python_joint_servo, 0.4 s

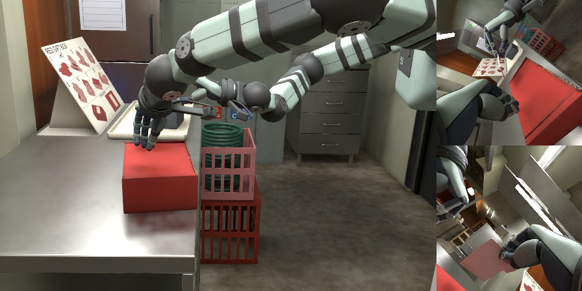R joints 64 14 81 85 -51 37 -130, 625 85 1041, 82 33 -47, 43 18 88, 0, tips 13 33 104, 17 42 105, 4 43 104, -11 38 101. L joints 109 49 48 80 11 -27 -103, 614 238 983, 26 -11 -96, -45 87 -22, 0, tips 12 -35 104, 18 -42 105, 3 -42 105, -11 -42 102. Torso joints 777. Base. Camera 305 986 1244, 21 -93 -31, -97 -23 2
right.servo_j([1.119, 0.236, 1.416, 1.487, -0.889, 0.649, -2.266])
right.gripper.move(0.000)
right.move_thumb(0.013, 0.033, 0.104)
right.move_index(0.017, 0.042, 0.105)
right.move_middle(0.004, 0.043, 0.104)
right.move_ring(-0.011, 0.038, 0.101)
left.servo_j([1.899, 0.853, 0.845, 1.405, 0.200, -0.463, -1.805])
left.gripper.move(0.000)
left.move_thumb(0.012, -0.035, 0.104)
left.move_index(0.018, -0.042, 0.105)
left.move_middle(0.003, -0.042, 0.105)
left.move_ring(-0.011, -0.042, 0.102)
torso.move(0.777)
base.move(0.000, 0.000, 0.000)

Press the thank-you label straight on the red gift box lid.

right.servo_j([1.114, 0.110, 1.412, 1.383, -0.878, 0.647, -2.259])
right.move_thumb(0.014, 0.038, 0.103)
right.move_index(0.017, 0.038, 0.104)
right.move_middle(0.004, 0.041, 0.103)
right.move_ring(-0.010, 0.039, 0.102)
left.servo_j([1.899, 0.852, 0.845, 1.407, 0.201, -0.459, -1.804])
left.move_thumb(0.013, -0.039, 0.103)
left.move_index(0.018, -0.039, 0.105)
left.move_middle(0.003, -0.041, 0.104)
